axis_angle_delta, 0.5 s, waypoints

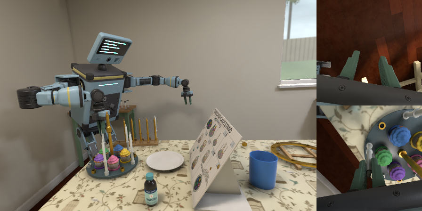R 407 -261 163, -1 1 -100, 98 21 -1, 10. L 448 708 152, 8 9 -99, 100 -1 8, 40. Base. Camera 1247 -778 470, -61 77 -19, 79 61 -6

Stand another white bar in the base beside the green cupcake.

right position: 0.0 0.0 -0.3; gripper: 2.6
left position: -0.1 0.0 0.0
base: -0.1 0.0 0.0
